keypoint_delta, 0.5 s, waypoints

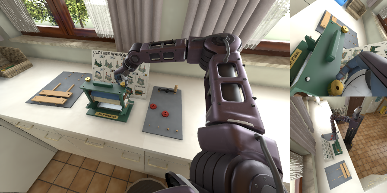R -120 353 431, 0 100 -1, -89 1 46, 21, tips 12 16 105, 13 62 106, 5 36 62, -8 34 56, -18 33 50. Base. Head -28 46. Camera 562, 0 72 69, 100 0 0

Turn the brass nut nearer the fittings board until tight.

R502501499498500517499499489t500500500i500499500m499500500r500500500l500500500 B500500500
